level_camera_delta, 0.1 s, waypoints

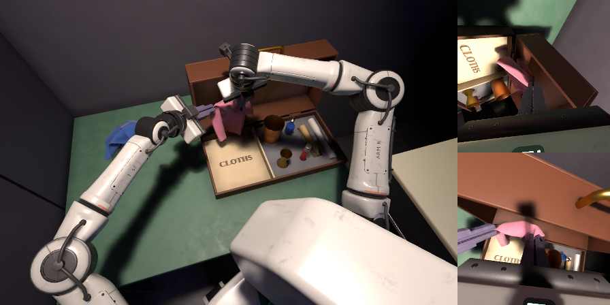R 38 568 550, 2 91 41, 92 -18 36, 3. L -64 568 518, 46 52 73, -59 -43 68, 3. Base. Camera 1584, 0 85 53, 100 1 0

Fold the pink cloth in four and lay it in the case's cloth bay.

R504503501501501498498 L496500499500499500497 B499500500
